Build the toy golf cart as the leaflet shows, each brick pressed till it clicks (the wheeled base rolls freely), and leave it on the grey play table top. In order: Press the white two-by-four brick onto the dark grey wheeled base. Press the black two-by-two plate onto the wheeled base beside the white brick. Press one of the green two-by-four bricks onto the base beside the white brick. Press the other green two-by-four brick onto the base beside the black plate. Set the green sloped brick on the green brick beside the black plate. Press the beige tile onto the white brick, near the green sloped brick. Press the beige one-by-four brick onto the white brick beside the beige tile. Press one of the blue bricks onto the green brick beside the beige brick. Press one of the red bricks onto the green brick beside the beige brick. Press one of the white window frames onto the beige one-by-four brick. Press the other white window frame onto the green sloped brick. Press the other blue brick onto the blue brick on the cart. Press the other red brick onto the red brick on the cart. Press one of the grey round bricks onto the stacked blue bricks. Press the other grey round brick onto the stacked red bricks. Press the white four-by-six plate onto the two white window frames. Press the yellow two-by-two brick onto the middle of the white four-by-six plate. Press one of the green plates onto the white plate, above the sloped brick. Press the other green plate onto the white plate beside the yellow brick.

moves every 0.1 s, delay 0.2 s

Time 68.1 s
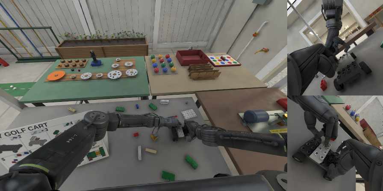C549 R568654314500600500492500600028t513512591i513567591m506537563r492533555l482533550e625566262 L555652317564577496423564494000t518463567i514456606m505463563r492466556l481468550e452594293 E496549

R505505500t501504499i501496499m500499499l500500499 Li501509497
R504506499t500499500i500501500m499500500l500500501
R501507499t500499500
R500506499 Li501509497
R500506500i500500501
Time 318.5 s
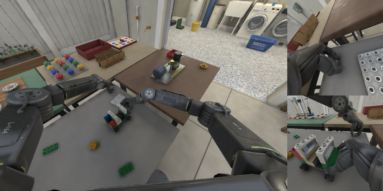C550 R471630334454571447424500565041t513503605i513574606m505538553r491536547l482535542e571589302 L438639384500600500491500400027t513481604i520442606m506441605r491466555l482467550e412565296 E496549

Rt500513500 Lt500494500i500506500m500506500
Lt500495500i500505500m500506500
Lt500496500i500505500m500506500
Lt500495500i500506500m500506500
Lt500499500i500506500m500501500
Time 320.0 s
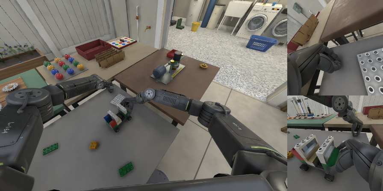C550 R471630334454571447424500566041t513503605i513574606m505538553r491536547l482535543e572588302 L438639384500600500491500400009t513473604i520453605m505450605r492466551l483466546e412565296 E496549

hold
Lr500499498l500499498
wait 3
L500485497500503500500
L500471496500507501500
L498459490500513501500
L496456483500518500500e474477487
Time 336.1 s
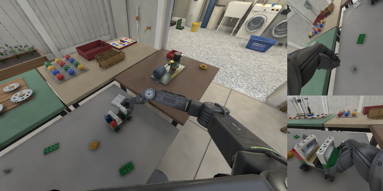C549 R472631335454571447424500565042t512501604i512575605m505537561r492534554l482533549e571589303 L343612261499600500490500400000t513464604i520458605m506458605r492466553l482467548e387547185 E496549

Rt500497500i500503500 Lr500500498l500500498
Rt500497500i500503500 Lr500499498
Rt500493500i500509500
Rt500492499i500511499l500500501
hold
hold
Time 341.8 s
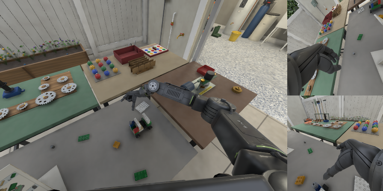C549 R476621340454571447424500566061t512490603i512589604m505537562r492534555l482533550e574584305 L346592264499600501463500407025t513480604i520442605m505442605r492467554l482467549e385545188 E496549

L528483541500523499500r500499501e483484535
L533492547500523499500
L534500549500523499500
L531508545500523500500
L527517539500523500500
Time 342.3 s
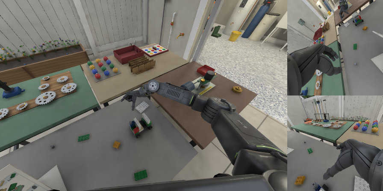C549 R476621340454571447424500566061t512490603i512589604m505537562r492534555l482533550e574584305 L356587281500600500436500423028t513481604i520440606m505441605r492466555l482467550e378541202 E496549

L522527530500523500500
L517537522500523500500
L511547513500523500500
L506555507501523500500
L503561502501523500500
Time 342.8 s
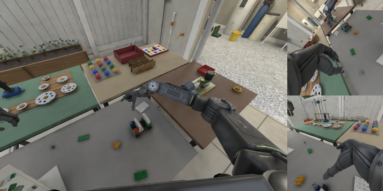C550 R476621340454571447424500566061t512490603i512589604m505537562r492534555l482533550e575584304 L365602294500600500412500453028t513481604i520440606m505441605r492466555l482467550e373546218 E496549

L501564500500522500500
L501565499500520501500
L501564499500516501500
L501559498500510501500
L501553498
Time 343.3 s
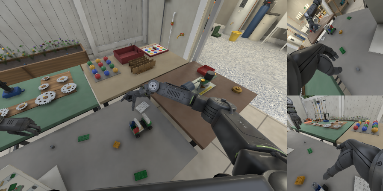C550 R476621339454571447424500566061t512490603i512589604m505537562r492534555l482533550e575584304 L365630295501600500402501481028t513481604i520440606m505440605r492466555l482467550e372554233 E496549

L501543498
L501532499
L501519499
hold
hold
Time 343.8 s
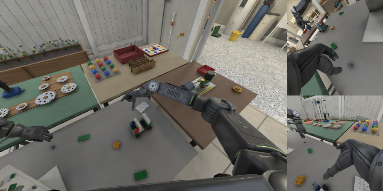C550 R476621339454571447424500566061t512490603i512589604m505537562r492534555l482533550e575584304 L365646294501600499401500483028t513481604i520440606m505440605r492466555l482467550e374562241 E496549

hold
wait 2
L501508493
L501517488501501500500
L501522486
L501521488
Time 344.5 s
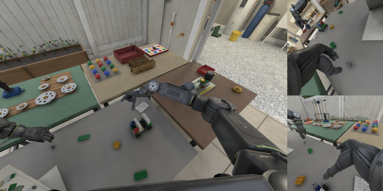C550 R476621339454571447424500566061t512490603i512589604m505537562r492534555l482533550e575584304 L365648293500600500401500483028t513481604i520440606m505440605r492466555l482467550e374563241 E496549

L501519491
L502518495
L502515497
L501512499
L501507499
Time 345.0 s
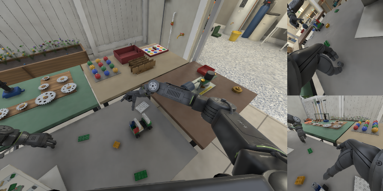C550 R476621339454571447424500566061t512490603i512589604m505537562r492534555l482533550e575584304 L365657290500600500401500484028t513481604i520440606m505440605r492466555l482467550e375568243 E496549

L501503499
hold
Lt500497500i500504500m500503500
Lt500495500i500506500m500505500
Li500506500m500505500
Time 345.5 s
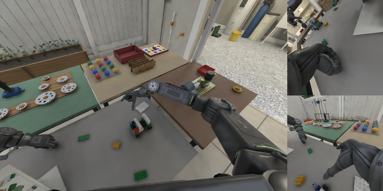C550 R476621339454571447424500566061t512490603i512589604m505537562r492534555l482533550e575584304 L365660290500600500401500484027t513481604i520441606m505441605r492466555l482467550e376569244 E496549

Lt500496500i500506500m500505500
Lt500497500i500506500m500505500
Lt500497500i500506500m500505500
Lt500496500i500506500m500505500
Lt500498500i500507500m500505500
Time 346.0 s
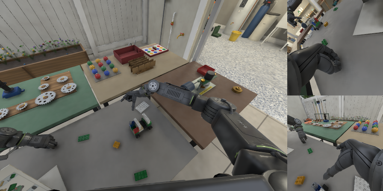C550 R476621339454571447424500566061t512490603i512589604m505537562r492534555l482533550e575584304 L365660290500600500401500484013t513475604i520450606m505449605r492466555l482467550e376569244 E496549

Li499503499m500501499
Lt500493498i499503498m500503498r500500499l501500499
Lt501487496i498504497m500504497r500500497l501500498
Lt501487496m500505498
Lt501487496i499506498m500506497l501500498
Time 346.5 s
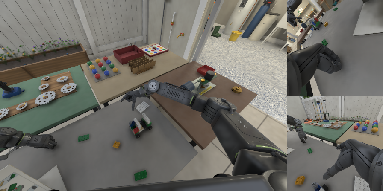C550 R476621339454571447424500566061t512490603i512589604m505537562r492534555l482533550e575584304 L365660290500600500401500484009t513474604i520454605m505451605r492466554l482467549e376569244 E496549

Lr500500498l500500498
Lr500500498
Li498506498r500500498l500500498
hold
Lr500500498l500499498
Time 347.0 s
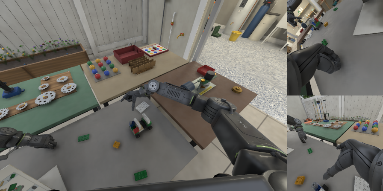C550 R476621339454571447424500566061t512490603i512589604m505537562r492534555l482533550e575584304 L365660290500600500401500484008t513473604i521454605m506451605r492466551l482467546e376569244 E496549

R503498498 L501497499e500497503
R514492496502503498500 L502486500500501500500
R527486493504505497500 L505472501500502500500r500499498l500499499
R544486489506507495500 L516465501500504500500
R556492485506508495500 L531464503500506500500
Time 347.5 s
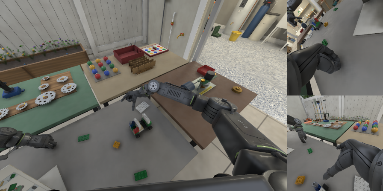C550 R480619338454573449426500568061t512490603i512589604m505537562r492534555l482533550e580582303 L366657290500600500401500485008t513473604i520454606m506451605r492466549l482466544e375566242 E496549

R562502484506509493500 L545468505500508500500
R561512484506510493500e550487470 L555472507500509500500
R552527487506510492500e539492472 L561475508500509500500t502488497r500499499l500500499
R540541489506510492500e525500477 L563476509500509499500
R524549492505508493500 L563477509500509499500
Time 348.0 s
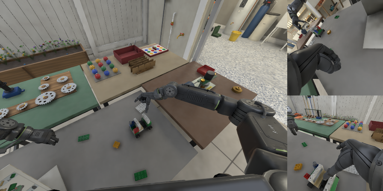C549 R501620334455581462435500576061t512490603i512589604m505537562r492534555l482533550e602576293 L381644292499600500400499494008t513473604i520454606m506451605r492466548l482465543e372557236 E496549

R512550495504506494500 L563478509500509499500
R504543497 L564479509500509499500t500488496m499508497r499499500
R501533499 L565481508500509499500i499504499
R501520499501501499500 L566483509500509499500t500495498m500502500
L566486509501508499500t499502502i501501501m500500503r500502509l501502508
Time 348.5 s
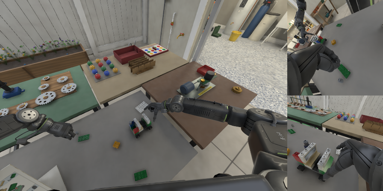C549 R510641332459586471443500582061t512490603i512589604m505537562r492534555l482533550e603582288 L411634297500600500400500509000t514465602i519457605m505458602r491464547l481465542e373557238 E496549

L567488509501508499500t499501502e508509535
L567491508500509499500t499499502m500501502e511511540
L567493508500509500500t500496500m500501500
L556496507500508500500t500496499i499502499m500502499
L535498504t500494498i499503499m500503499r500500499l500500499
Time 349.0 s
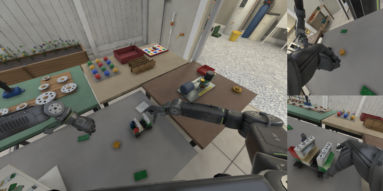C549 R510644332459587472444500583061t512490603i512589604m505537562r492534555l482533550e602583288 L437630301500600500402500521000t513467605i520458606m505458606r491466555l482467550e376562253 E496549

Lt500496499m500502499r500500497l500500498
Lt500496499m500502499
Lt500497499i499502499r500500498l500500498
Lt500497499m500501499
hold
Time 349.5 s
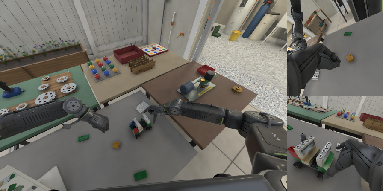C549 R510643332459587472444500583061t512490603i512589604m505537562r492534555l482533550e602583288 L448629303500600501404500526000t513465605i520458605m505458605r491466553l482467548e379564259 E496549

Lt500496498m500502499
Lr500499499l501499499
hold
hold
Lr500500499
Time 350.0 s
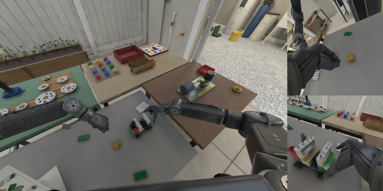C550 R510643332459587472444500583061t512490603i512589604m505537562r492534555l482533550e602583288 L448629303500600501404500526000t513465604i520458605m505458605r491465552l482466547e379564259 E496549

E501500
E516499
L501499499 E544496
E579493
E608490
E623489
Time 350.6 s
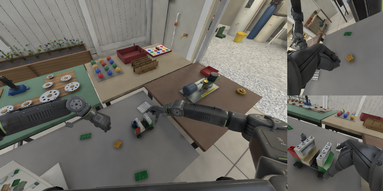C549 R524644330455587478456500590061t512490603i512589604m505537562r492534555l482533550e609583273 L459629309500600501408500540000t513465604i520458605m505458605r492466551l482466547e384564276 E504548

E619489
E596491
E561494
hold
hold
